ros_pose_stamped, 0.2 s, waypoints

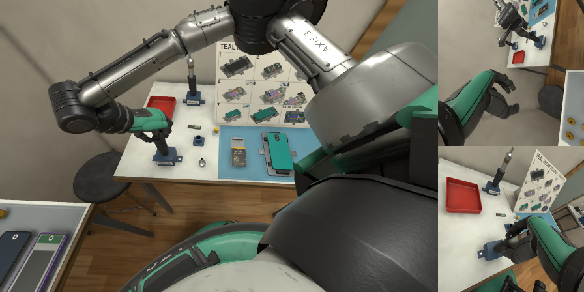R 435 -49 931, 2 -1 -100, 28 -96 1, 26, tips 22 28 124, 25 66 126, 7 71 126, -10 42 56, -22 41 51. L 460 311 1114, 41 10 -91, -24 97 -1, 32, tips 15 -23 124, 24 -70 125, 6 -71 125, -10 -40 66, -21 -39 59. Base. Head -32 51. Camera 108 -40 1310, 45 -33 -83, -53 -85 5
right_pose: {position: {x: 0.4348, y: -0.0495, z: 0.9313}, orientation: {x: 0.990, y: 0.144, z: 0.011, w: 0.006}}
right_gripper: {position: 0.0255}
right_thumb: {thumb_x: 0.0217, thumb_y: 0.0277, thumb_z: 0.1237}
right_index: {index_x: 0.0247, index_y: 0.0655, index_z: 0.1259}
right_middle: {middle_x: 0.0065, middle_y: 0.0709, middle_z: 0.1263}
right_ring: {ring_x: -0.0101, ring_y: 0.0424, ring_z: 0.0558}
right_little: {little_x: -0.0223, little_y: 0.0413, little_z: 0.0509}
left_pose: {position: {x: 0.4597, y: 0.3109, z: 1.1143}, orientation: {x: -0.118, y: 0.969, z: 0.023, w: 0.214}}
left_gripper: {position: 0.0324}
left_thumb: {thumb_x: 0.0149, thumb_y: -0.0229, thumb_z: 0.1244}
left_index: {index_x: 0.0238, index_y: -0.0700, index_z: 0.1250}
left_middle: {middle_x: 0.0064, middle_y: -0.0706, middle_z: 0.1248}
left_ring: {ring_x: -0.0097, ring_y: -0.0402, ring_z: 0.0660}
left_little: {little_x: -0.0210, little_y: -0.0394, little_z: 0.0593}
base: {forward: 0.0000, left: 0.0000, turn_left: 0.000}
head: {pan: -0.557, tilt: 0.891}

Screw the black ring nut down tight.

right_pose: {position: {x: 0.4303, y: -0.0491, z: 0.9353}, orientation: {x: 0.989, y: 0.145, z: 0.010, w: 0.008}}
right_gripper: {position: 0.0359}
right_thumb: {thumb_x: 0.0194, thumb_y: 0.0194, thumb_z: 0.1239}
right_index: {index_x: 0.0238, index_y: 0.0740, index_z: 0.1251}
right_middle: {middle_x: 0.0059, middle_y: 0.0782, middle_z: 0.1257}
right_ring: {ring_x: -0.0102, ring_y: 0.0415, ring_z: 0.0568}
right_little: {little_x: -0.0218, little_y: 0.0403, little_z: 0.0534}
left_pose: {position: {x: 0.4582, y: 0.3104, z: 1.1144}, orientation: {x: -0.116, y: 0.969, z: 0.023, w: 0.215}}
left_gripper: {position: 0.0321}
left_thumb: {thumb_x: 0.0150, thumb_y: -0.0227, thumb_z: 0.1244}
left_index: {index_x: 0.0238, index_y: -0.0707, index_z: 0.1250}
left_middle: {middle_x: 0.0064, middle_y: -0.0712, middle_z: 0.1258}
left_ring: {ring_x: -0.0098, ring_y: -0.0412, ring_z: 0.0644}
left_little: {little_x: -0.0208, little_y: -0.0394, little_z: 0.0594}
base: {forward: 0.0000, left: 0.0000, turn_left: 0.001}
